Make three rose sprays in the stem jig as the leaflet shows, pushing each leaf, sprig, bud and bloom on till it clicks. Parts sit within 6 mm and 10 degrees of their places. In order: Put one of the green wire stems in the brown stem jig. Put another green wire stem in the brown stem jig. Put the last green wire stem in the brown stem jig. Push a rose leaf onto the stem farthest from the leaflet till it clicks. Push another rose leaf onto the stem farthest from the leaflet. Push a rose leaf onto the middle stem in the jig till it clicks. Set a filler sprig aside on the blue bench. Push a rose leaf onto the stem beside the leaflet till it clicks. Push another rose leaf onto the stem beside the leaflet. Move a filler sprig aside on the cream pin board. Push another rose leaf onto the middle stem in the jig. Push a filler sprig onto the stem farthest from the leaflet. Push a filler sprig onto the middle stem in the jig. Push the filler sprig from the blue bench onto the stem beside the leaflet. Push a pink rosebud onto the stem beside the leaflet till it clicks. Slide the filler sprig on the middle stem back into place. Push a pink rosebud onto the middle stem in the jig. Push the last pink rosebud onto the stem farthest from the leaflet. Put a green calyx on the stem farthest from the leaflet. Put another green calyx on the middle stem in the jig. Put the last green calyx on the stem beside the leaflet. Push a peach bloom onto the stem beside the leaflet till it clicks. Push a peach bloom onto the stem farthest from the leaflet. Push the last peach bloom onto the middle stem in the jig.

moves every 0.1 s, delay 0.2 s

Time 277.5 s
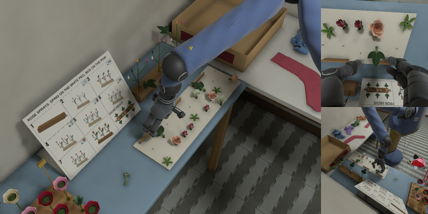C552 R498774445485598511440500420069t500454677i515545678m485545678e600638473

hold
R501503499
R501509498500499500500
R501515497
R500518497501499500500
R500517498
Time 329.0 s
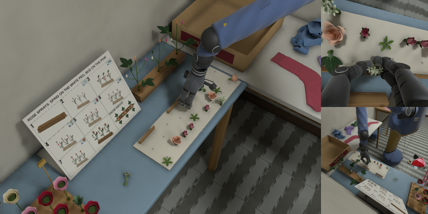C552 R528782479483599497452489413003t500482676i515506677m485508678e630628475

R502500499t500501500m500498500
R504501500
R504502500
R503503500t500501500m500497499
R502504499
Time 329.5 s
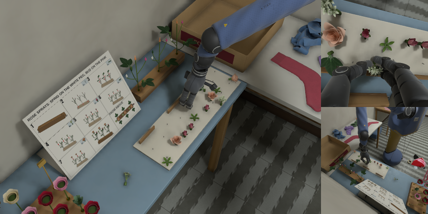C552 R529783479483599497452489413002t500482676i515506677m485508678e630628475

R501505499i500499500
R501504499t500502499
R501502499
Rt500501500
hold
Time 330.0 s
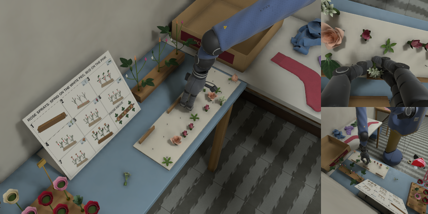C552 R529786479483599497452489413000t500484675i515505677m485506677e629629475

hold
Rm500499500
Rt500501500
hold
hold
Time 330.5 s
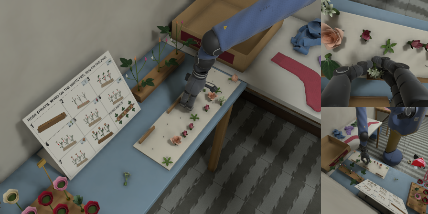C552 R529786479483599497452489413000t500484676i515505677m485505677e629629475

hold
R501497500i500499500m500499500
R503496500
R504495500
R505497499t500501500
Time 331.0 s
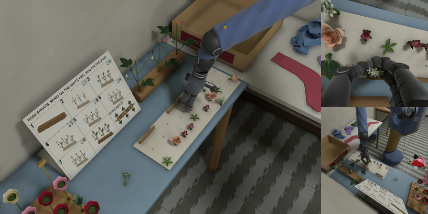C552 R529785479483599497452489413000t500485676i515504677m485504677e630629475

R505499500
R504501500
R502502500i500499500m500499500
R501502499
R501501499
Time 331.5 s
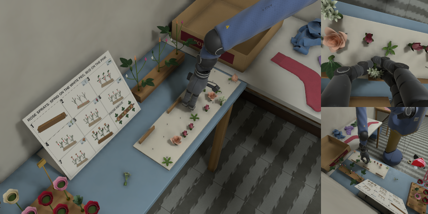C552 R531786479483599497452489413000t500485676i515504677m485504678e630629475

Rt500501500i500499500
R501499499
hold
Ri500499500m500498500
hold
Rm500498499
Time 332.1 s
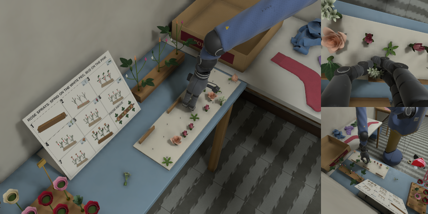C552 R531786479483599498452490413000t500486676i515502677m485504678e630629475

Rt500502500
hold
Rt500501500m500499500
hold
Rt500499500i500501500m500501500
Rt500497500i500502500m500502500
Ri500503500m500503500
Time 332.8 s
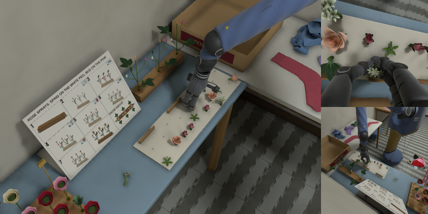C552 R531786479483599498452490413000t500486676i515502677m485504678e630629475

Rt500497500m500502500
hold
Rt500497501
Rt500497501
hold
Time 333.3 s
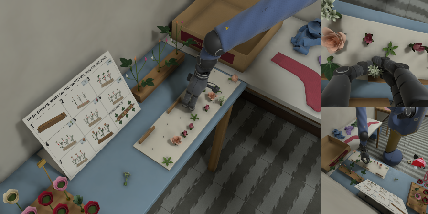C552 R531786479483599497452489413000t500484675i515505677m485506678e630629475

Rt500496501
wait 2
Rt500487501i500514500m500514500
Rt500476501i500522501m500522500
Rt500466500i500523501m500527501
Rt500465499i500522501m500522501
Rt500471498i500515500m500513500
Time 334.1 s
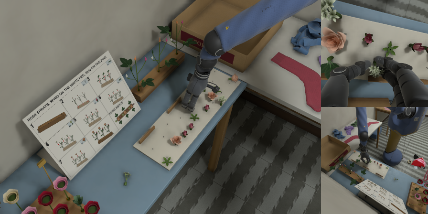C552 R531786479483599497452489413026t500472675i515519678m485520678e630629475

Rt500480499i500509500
hold
Rt500495501m500501500
Rt500498502
Rt500501502
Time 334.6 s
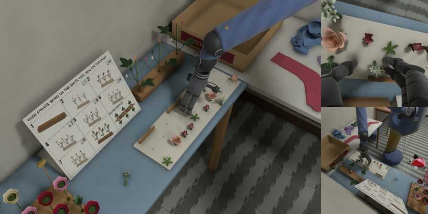C552 R531786479483599498452490413071t500443674i515537678m485537678e630629475

Rt500503502
R500501499499500500500t500505502
R500501499t500506502
Rt500508502
Rt500509501
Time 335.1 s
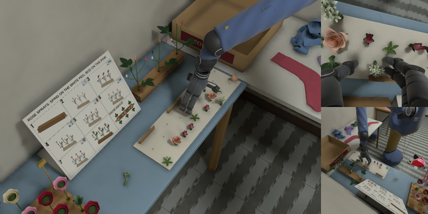C552 R531786479484599499451491413069t500446676i515537678m485537678e629629475

Rt500510500
Rt500511500
R499501497t500512499
R499498496t500512499
R499495497t500510499
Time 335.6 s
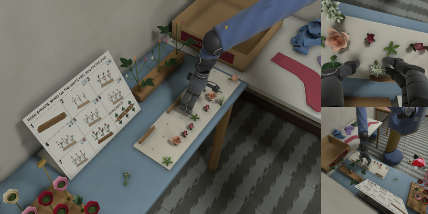C552 R532786480485599499451492413064t500451678i515537678m485537678e629628475

R500490499t500503500
R501485499t500499500
R501482498t500499500
R501481498
R501479499t500501500
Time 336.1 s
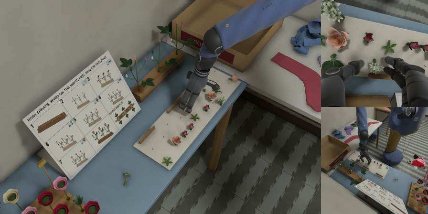C552 R531781479484599498451490413054t500460677i515537678m485537678e632626474

R501478500
R501482499
R500487499
R500492499
hold
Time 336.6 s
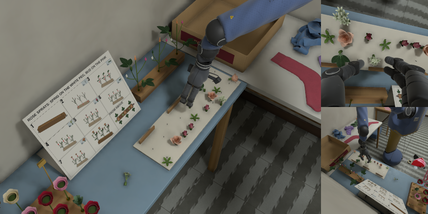C552 R531772479484599497452490413054t500461677i515537678m485537678e635621471

hold
hold
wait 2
R502498501500495500500t500509500i500492500m500492500
R503499502500489500500t500512500i500488500m500488500
R504499504500480500500t500512500i500488500m500488500
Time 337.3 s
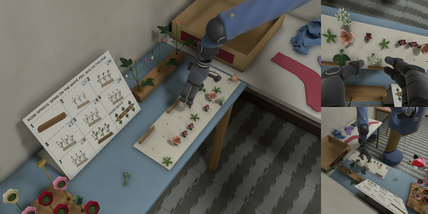C552 R531771479484599497454490412051t500463677i515536678m485536678e635621471

R505499505500473500500t500512500i500488500m500488500
R506498506500470500500t500505500i500496500m500496500
R506499506500469500500t500504499i500497499m500497499
R506499506500469500500t500503500i500497500m500497500
R506498506500469500500t500505500i500495500m500495500
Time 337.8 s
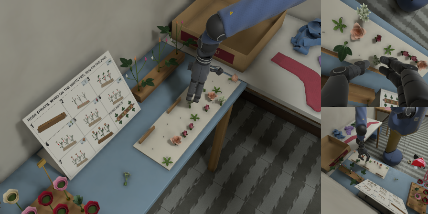C552 R534771481487599491493490401023t500477677i515522678m485522678e631617469

R506498506500469500500
R506498507500469500500t500501500i500499500m500499500
R507498507500468500500t500503499i500498499m500498499
R507497507501468501500t500501500i500498500m500498500
R506497506501468501500t500503499i500498499
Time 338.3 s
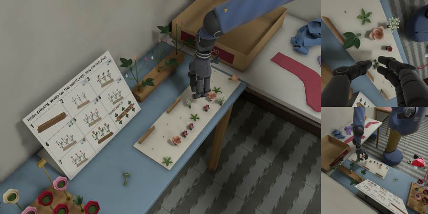C552 R536771485494599485548490413014t500482677i515518678m485518678e622612465

R507498505500469500500m500499500
R506499506500469500500t500499500i500499500m500499500
R506498506500469500500i500500501
R506498505500469500500
R506498505500468501500
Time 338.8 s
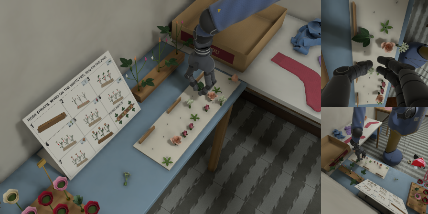C552 R540771489502599485588491454010t500484676i515516677m485516678e610606458

R506499505500468501500
R507498506501468501500
R508498506501470500500
R508499506500470500500
R507500506500469500500
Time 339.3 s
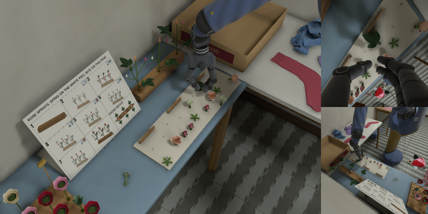C552 R542771492509599489599492510011t500482676i515516678m485516678e598602450

R507501507500469501500
R510502509500474501500
R514505512500480501500
R515507513500488500500
R512507510500495500500
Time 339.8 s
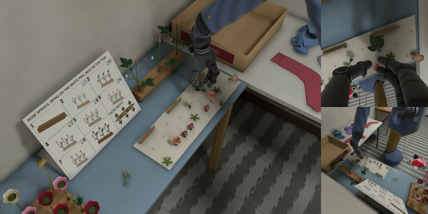C552 R546773497513599495581492558011t500482676i515516678m485516678e588600444

R507503506
R503499502
hold
hold
hold
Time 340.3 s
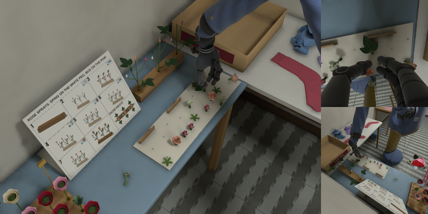C552 R550775501514599496576492564011t500482676i515516678m485516678e588602445

hold
R501503499
R500508498
R500514498500499500500
R500518498
